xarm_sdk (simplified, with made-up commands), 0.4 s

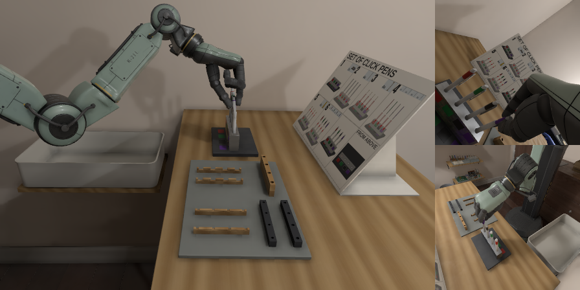R 762 194 974, 22 -31 -92, 97 1 23, 0, tips 20 44 149, 22 69 150, 8 54 76, -14 52 68. Camera 544 -578 1225, 20 88 -43, 98 -21 3
arm.set_servo_cartesian([761.9, 194.4, 973.7, 166.1, 17.7, 86.4])
arm.set_gripper_position(0)
arm.move_thumb(19.6, 44.3, 149.1)
arm.move_index(21.6, 68.6, 150.3)
arm.move_middle(8.3, 53.9, 75.7)
arm.move_ring(-13.6, 52.2, 67.5)

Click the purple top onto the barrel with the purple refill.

arm.set_servo_cartesian([767.9, 193.9, 972.0, 174.6, 16.5, 88.8])
arm.set_gripper_position(4)
arm.move_thumb(20.5, 52.5, 146.9)
arm.move_index(22.8, 60.5, 147.8)
arm.move_middle(8.2, 53.9, 75.8)
arm.move_ring(-13.5, 52.3, 67.5)
